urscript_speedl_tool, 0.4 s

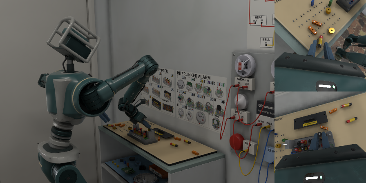R 42 542 1768, 61 71 35, 50 0 -87, 13. L -225 592 2088, 63 71 -31, -45 0 -89, 25. Base. Camera 646, -1 19 98, 100 3 0

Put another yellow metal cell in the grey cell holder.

speedl(in_tool([-0.006, -0.001, 0.006, 0.00, 0.00, 0.00]), a=5) # right
rq_move(255) # right
speedl(in_tool([0.000, 0.000, 0.000, 0.00, 0.00, 0.00]), a=5) # left
rq_move(198) # left
set_base([0.000, 0.000, 0.000])
